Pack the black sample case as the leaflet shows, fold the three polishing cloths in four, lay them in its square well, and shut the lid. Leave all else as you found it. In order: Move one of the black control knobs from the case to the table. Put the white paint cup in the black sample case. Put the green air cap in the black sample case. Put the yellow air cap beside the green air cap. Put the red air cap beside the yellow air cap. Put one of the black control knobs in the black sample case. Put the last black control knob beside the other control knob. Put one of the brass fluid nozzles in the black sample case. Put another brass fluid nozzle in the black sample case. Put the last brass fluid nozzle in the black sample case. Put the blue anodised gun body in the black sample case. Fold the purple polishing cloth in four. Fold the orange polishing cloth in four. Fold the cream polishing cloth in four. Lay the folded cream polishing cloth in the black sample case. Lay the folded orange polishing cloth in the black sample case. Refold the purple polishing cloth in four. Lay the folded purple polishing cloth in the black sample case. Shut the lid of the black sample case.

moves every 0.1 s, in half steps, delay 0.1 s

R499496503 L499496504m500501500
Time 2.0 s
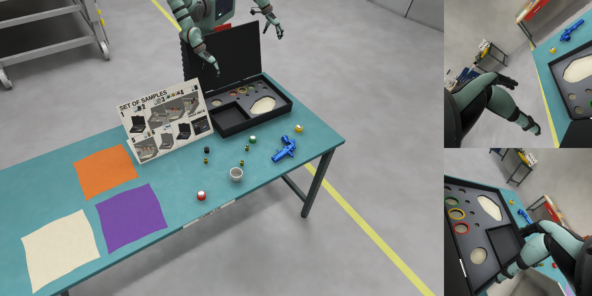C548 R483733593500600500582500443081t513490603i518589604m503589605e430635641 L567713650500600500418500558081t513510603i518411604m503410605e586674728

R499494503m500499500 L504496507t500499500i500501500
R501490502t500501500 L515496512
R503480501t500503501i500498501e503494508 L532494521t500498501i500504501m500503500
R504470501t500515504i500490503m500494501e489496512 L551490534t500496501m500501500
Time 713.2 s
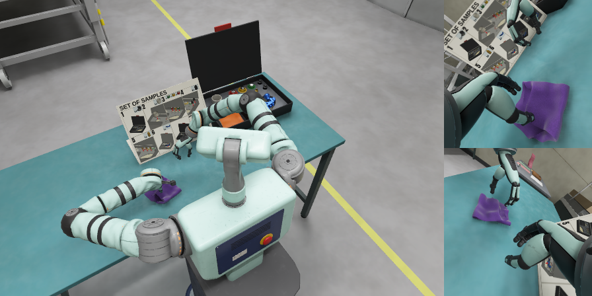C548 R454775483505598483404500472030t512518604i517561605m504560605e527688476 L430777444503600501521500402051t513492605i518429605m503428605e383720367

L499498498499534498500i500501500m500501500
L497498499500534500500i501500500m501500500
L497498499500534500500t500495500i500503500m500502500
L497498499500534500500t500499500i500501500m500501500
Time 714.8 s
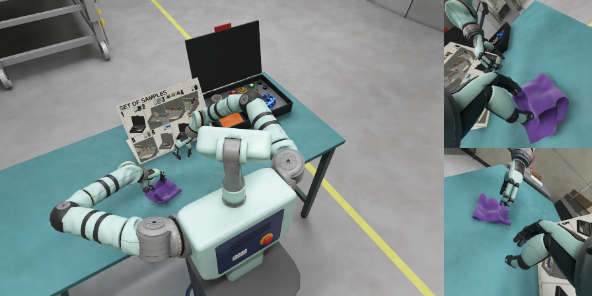C548 R454775483505598483404500472030t512518604i517561605m504560605e527688475 L428777445503600498443500418046t513490605i518431605m504431605e381708366

L508516504501500504500
L508520504504500505500
L506520504504500505500
L505516503
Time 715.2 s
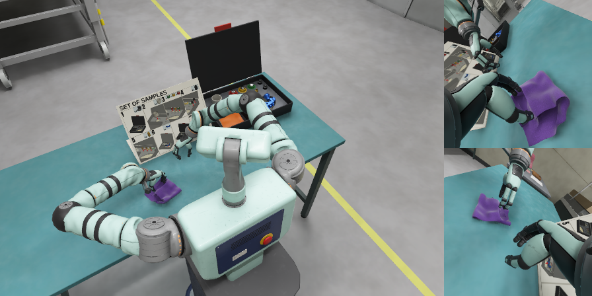C548 R454775483505598483404500472030t512518604i517561605m504560605e527688475 L428781446501600499443500418046t513490605i518431605m504431605e381711367

L503514501
L500512500
L500512500
L500512500
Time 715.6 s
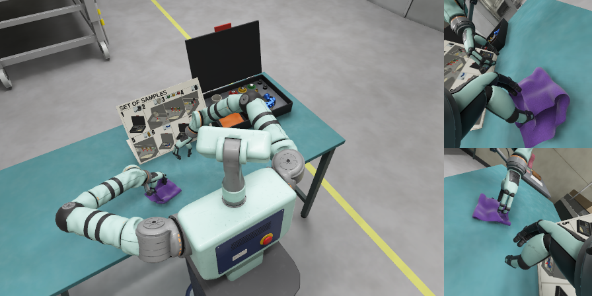C548 R454775483505598483404500472030t512518604i517561605m504560605e527688475 L428785446500600500443500418046t513490605i518431605m504431605e382713368

L500510500
L500508500
L502508499
L502506499
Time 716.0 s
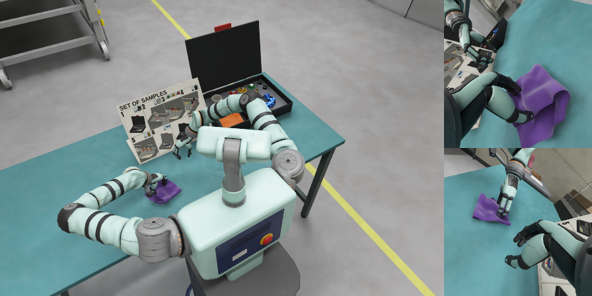C548 R454775483505598483404500472030t512518604i517561605m504560605e527688475 L428788447500600500443500418046t513490605i518431605m504431605e383715369

L501502497
hold
hold
hold
